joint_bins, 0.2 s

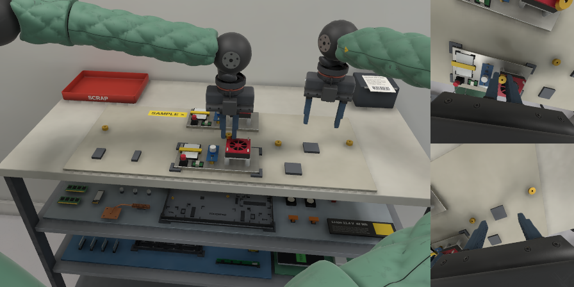R joints 114 53 -115 97 -77 83 -140, 811 -361 94, 0 0 -100, 1 -100 0, 66. L joints 105 15 -102 97 103 -80 90, 722 -138 76, 0 0 -100, 18 -98 0, 16. Torso joints 484. Camera -11 -280 569, 79 19 -58, 24 -97 1

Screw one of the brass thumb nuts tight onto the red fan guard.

128 128 128 128 128 128 128 152 124 128 133 128 124 123 49 18 127
